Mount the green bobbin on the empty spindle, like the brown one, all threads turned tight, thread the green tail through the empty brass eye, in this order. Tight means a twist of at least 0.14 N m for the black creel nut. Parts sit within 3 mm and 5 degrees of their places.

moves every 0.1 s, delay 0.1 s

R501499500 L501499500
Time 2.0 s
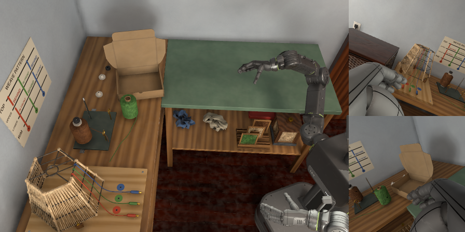C552 R584750505433551446438502579080t513490603i518589604m503590605r489590602l476588586e683776530 L586749354458543580590506543080t513510603i518411604m503411605r489410602l476412586e668785295

R501498500 L501498500
R501494500e500495500 L501494500e500495500
R502489500e500489500 L502489499e500490500
R502482499e501483500 L502483499e501483499
R502477499e500477500 L502477499e500478500
R501471499e499473500 L501471500e499473501
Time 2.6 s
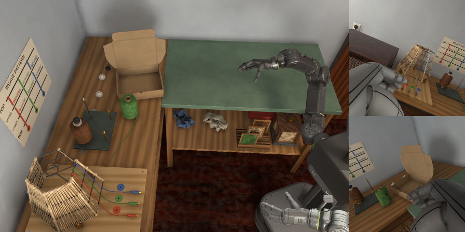C552 R584747505433551446438502579080t513490603i518589604m503590605r489590602l476588586e683773530 L586746354458543580590506543080t513510603i518411604m503411605r489410602l476412586e668782295

R501467500e498470499 L501467500e498470502
R501469500e498471499 L501469500e499471501
R501471500e499473500 L501472500e500473500
R502473500e500474500 L502473500e500474500
R502472500e500474500 L502472500e500474500
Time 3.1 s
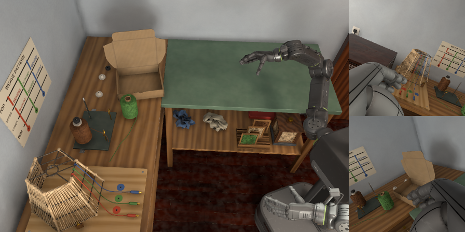C552 R584733505433551446438502579080t513490603i518589604m503590605r489590602l476588586e682759530 L586733354458543580590506543080t513510603i518411604m503411605r489410602l476412586e668768295

R502473500e500474500 L502473500e500475500
R501474499e500474500 L501474500e500475500
R501474499e500474500 L501474499e500475500
R501474499e500474500 L501474499e500475500
R502474500e500475500 L501474499e500475500
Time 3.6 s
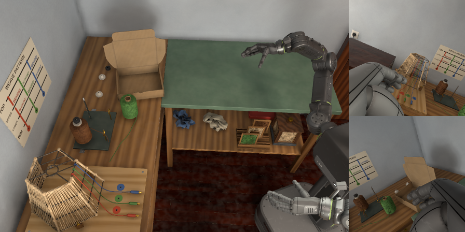C552 R584722505433551446438502579080t513490603i518589604m503590605r489590602l476588586e682748530 L586722354458543580590506543080t513510603i518411604m503411605r489410602l476412586e668758295

R502475500e500475500 L502475500e500475500
R502474500e500475500 L502474500e500475500
R501474500e500475500 L502474500e500475500
R501475500e500475500 L501475500e500475500
R501475500e500475500 L501475500e500475500
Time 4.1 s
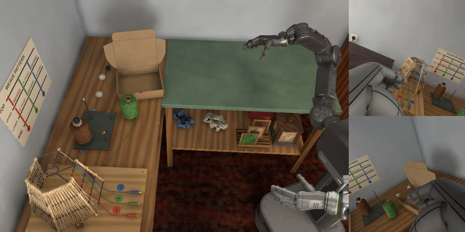C552 R584712505433551446438502579080t513490603i518589604m503590605r489590602l476588586e682738530 L586711354458543580590506543080t513510603i518411604m503411605r489410602l476412586e668747295

R501474499e500475500 L501475500e500475500
R502474499e500475500 L502475499e500476500
R502474499e499475500 L502475499e500476500
R502475500e500476501 L502475499e500476500
R501475500e500475501 L501475500e500475500
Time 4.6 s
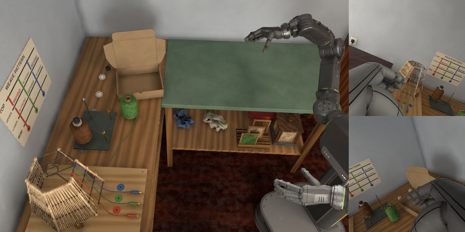C552 R584701505433551446438502579080t513490603i518589604m503590605r489590602l476588586e682728530 L586701354458543580590506543080t513510603i518411604m503411605r489410602l476412586e668737295

R501475500e501475501 L501475500e501474499
R501477500e502476501 L501477500e502475498
R502482500e502480501 L502482500e502480498
R502488500 L502488499e501487499
L502494499
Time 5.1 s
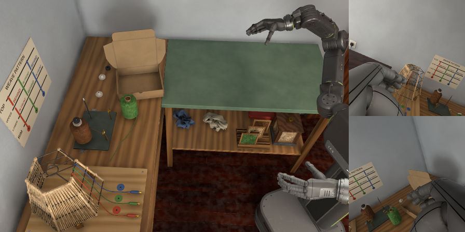C552 R584693505433551446438502579080t513490603i518589604m503590605r489590602l476588586e683719530 L586692354458543580590506543080t513510603i518411604m503411605r489410602l476412586e668728295

hold
hold
hold
hold
L502499500
L502500502502501499500
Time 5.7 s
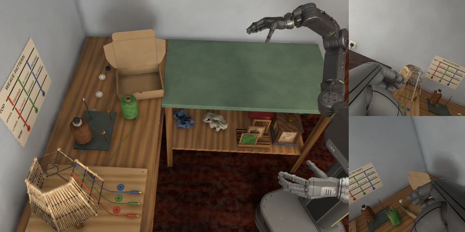C552 R584692505433551446438502579080t513490603i518589604m503590605r489590602l476588586e683718530 L586691354458543580590506543080t513510603i518411604m503411605r489410602l476412586e668727295

L501503508509503497500
L502506516520506493500
L503509525533510488500e495519498
L505510531547514481500e494525498
L508509533561517472500e493535498
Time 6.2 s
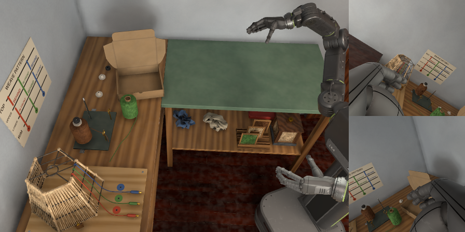C552 R584692505433551446438502579080t513490603i518589604m503590605r489590602l476588586e683718530 L586693360468525592593488536080t513510603i518411604m503411605r489410602l476412586e667730295

L509507528573519462500e493541499
L507506518584521451500e495549500
L501508503593523440500
L492515486601525429500
L481528470606528421500
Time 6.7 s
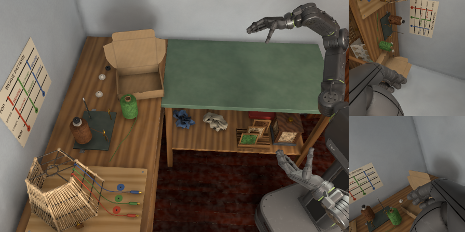C552 R584692505433551446438502579080t513490603i518589604m503590605r489590602l476588586e683718530 L588694367474428564554434448080t513510603i518411604m503410605r489410602l476412586e665752294

L471549458611529415500
L466574453614530412500
L467600456615529412500
L476622465615525414500e530562515
L488636478613520417500
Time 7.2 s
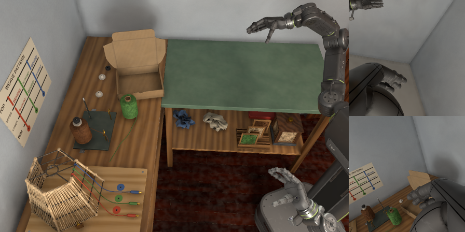C552 R584692505433551446438502579080t513490603i518589604m503590605r489590602l476588586e683718530 L573726348402483488500557418080t513510603i518411604m503410605r489410602l476412586e673779299

L502639487607513423500
L513634494599506431500e540547521
L521622499588500439500
L527606502577496447500
L529587505565493455500
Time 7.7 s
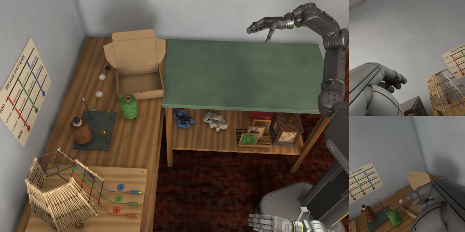C552 R584692505433551446438502579080t513490603i518589604m503590605r489590602l476588586e683718530 L577782346431559542572564527080t513510603i518411604m503410605r489410602l476412586e689798307

L528568506552493463500
L524550506538494472500
L517532504524495481500
L510517502513497490500
hold
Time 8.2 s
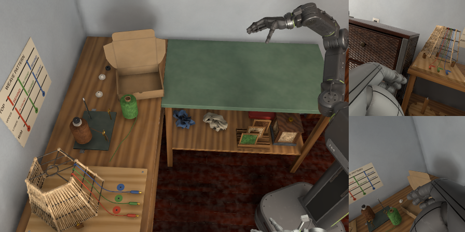C552 R584692505433551446438502579080t513490603i518589604m503590605r489590602l476588586e683718530 L587802349449552568583510555080t513510603i518411604m503410605r489410602l476412586e698805313

L502501500501500499500
hold
hold
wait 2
L502499499
hold
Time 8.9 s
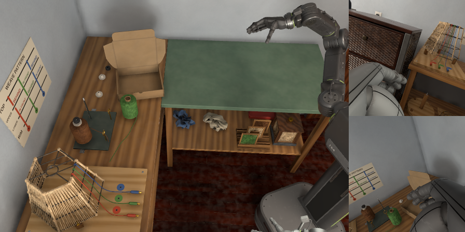C552 R584692505433551446438502579080t513490603i518589604m503590605r489590602l476588586e683718530 L587803349450552569583508555080t513510603i518411604m503410605r489410602l476412586e698805313

hold
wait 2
R498501499
R489506496501498500500
R473515491502495500500e475505507
R454527484502491500500e458512511
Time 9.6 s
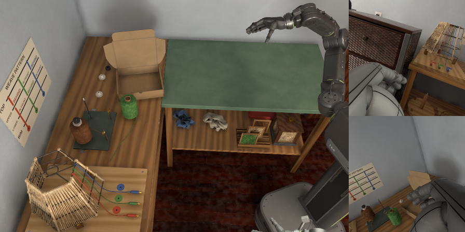C552 R582693505433551446438502578080t513490603i518589604m503590605r489590602l476588586e680718531 L588803349449552569583509555080t513510603i518411604m503410605r489410602l476412586e699805313

R437540475503487500500e442520513 L500499500
R425554463504484500500e429526510
R420567447504481501500e420534505
R422578431504479501500e416543498
R431586416503477502500e416551489
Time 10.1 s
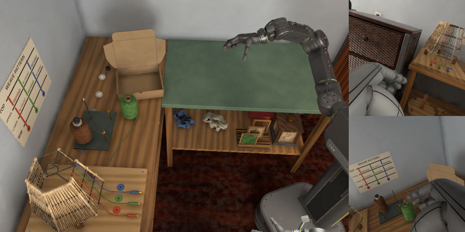C552 R558710493444554437425499566080t513490603i518589604m503590605r489590602l476588586e658726535 L587802349449552569583509555080t513510603i518411604m503410605r489410602l476412586e699805313

R444588405502476503500e421556480
R460585400500476504500e429558473
R476577402499477504500
R489566410498480504500
R499551425498484503500
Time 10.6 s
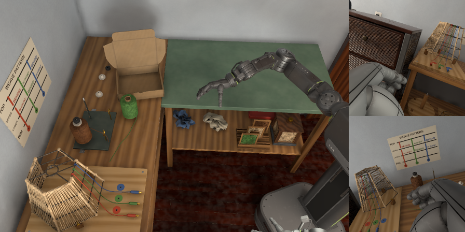C552 R535745456466554423407495537080t513490603i518589604m503590605r489590602l476588586e627748527 L587803349450552569583508555080t513510603i518411604m503410605r489410602l476412586e699805313

R503535445498488503500
R504519468
hold
hold
R502500499
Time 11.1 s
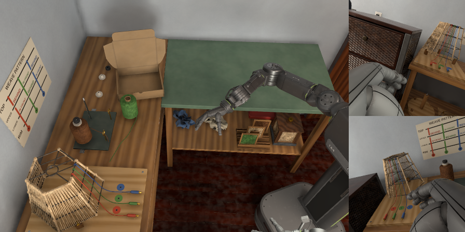C552 R535759434477552417403492522080t513490603i518589604m503590605r489590602l476588586e617760519 L587803349449552569583509555080t513510603i518411604m503410605r489410602l476412586e699805313

hold
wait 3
R502498500
R503498500
hold
hold
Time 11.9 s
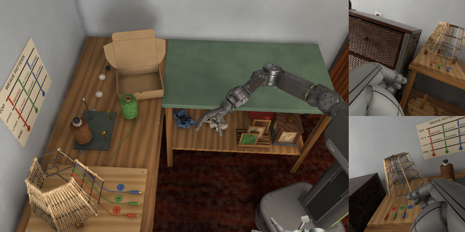C552 R535759434477552417403492522080t513490603i518589604m503590605r489590602l476588586e617760519 L587803349449552569583509555080t513510603i518411604m503410605r489410602l476412586e699805313

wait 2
Rm500499500
Ri498500500m500487500r500493501l500499501
Ri497500500m500460488r500468497l501483506
Ri496500500m501454471r501447475l505456499
Ri497500500m502466461r502456458l506448476
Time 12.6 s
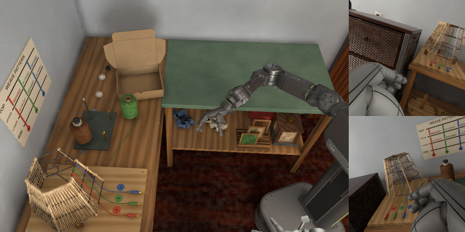C552 R536759434477552417403492522072t513490603i515589604m503560599r490567602l477576591e618760519 L587802349449552569583509555080t513510603i518411604m503410605r489410602l476412586e699805313

Rm502486470r501479463l504466460
Rr501496480l501489469
Rr500499494l500501486
Rr500500498
Rr500500498l500501498 B501499499
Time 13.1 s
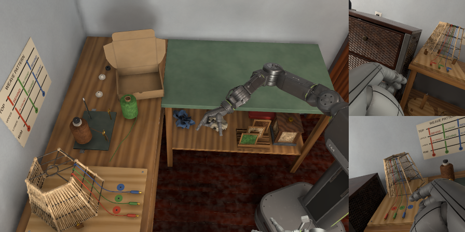C552 R536759434477552417403492522061t513489603i513589604m506537563r491533559l482533552e618760519 L587803349450552569583509555080t513510603i518411604m503410605r489410602l476412586e699805313

B506497497
Rr500500498 B512493495
Rl501500499 B519489492
Rr500500499 B525485488
Rr500500499 B532482485
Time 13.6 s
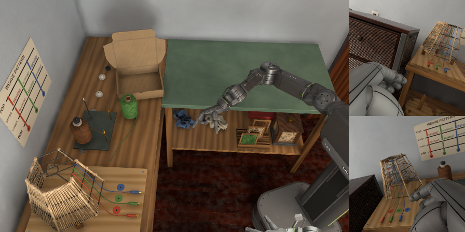C552 R530759438476552418403492524061t513489603i513589604m506537563r491533557l482533551e614760521 L580802352451552570584509553080t513510603i518411604m503410605r489410602l476412586e692805314

B537479483
B542476481
B547473478
B552470476
B555468475
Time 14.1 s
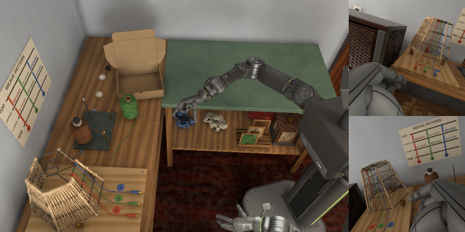C552 R504759457469552420405492531061t513489603i513589604m506537563r491533556l482533550e594760533 L547802367456552573588509546080t513510603i518411604m503410605r489410602l476412586e654805320

B558466474
B560464472
B562463471
B563462470
B564462470
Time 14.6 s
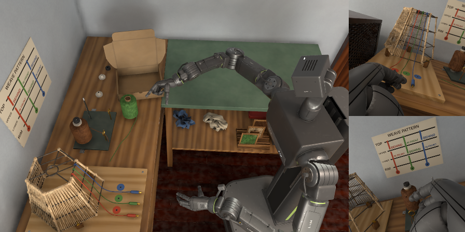C552 R473759484461552424409492541061t513489603i513589604m506537563r491533556l482533550e570760551 L507803391464552578593509537080t513510603i518411604m503410605r489410602l476412586e609805333

B564462471
B563463471
B561464472
B558465473
B556467474
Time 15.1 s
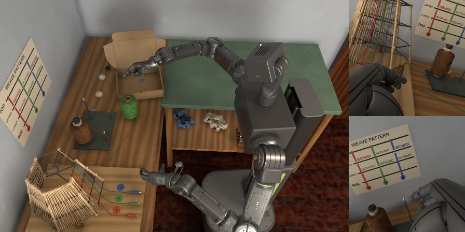C552 R444759516454552428414492550061t513489603i513589604m506537563r491533556l482533550e548760572 L468803419473552581596508527080t513510603i518411604m503410605r489410602l476412586e563805351

B552469475
B549472477
B544475480
B539478482
B533481485
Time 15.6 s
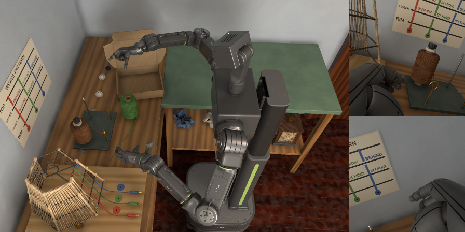C552 R426759540448552432418492556061t513489603i513589604m506537563r491533556l482533550e535760587 L443803442479552583598508520080t513510603i518411604m503410605r489410602l476412586e535805365

B528484487
B521487490
B515491493
B508495497
hold
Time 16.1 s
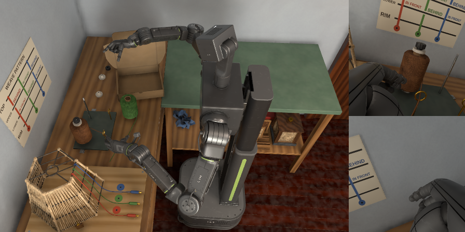C552 R417759553446551434420492559061t513489603i513589604m506537563r491533556l482533550e527760597 L430803455482552583598508516080t513510603i518411604m503410605r489410602l476412586e517805375

hold
hold
hold
hold
R498506499501500499500t500505501i500496501
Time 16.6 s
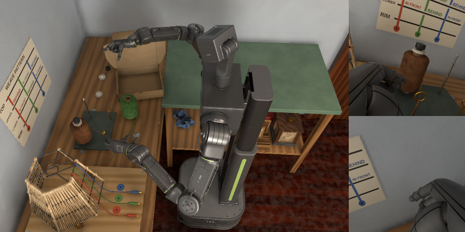C552 R417759553446552434420492559061t513489603i513589604m506537563r491533556l482533550e527760597 L430803454482552583598509516080t513510603i518411604m503410605r489410602l476412586e517805375

R496512498503499498500t500510501i500490501
R491524497505498496500t500512501i500488501
R486535497507497495500t500513500i500487500
R481547498509496493500t500512500i500487500
R478555499510496491500t500512500i500489500
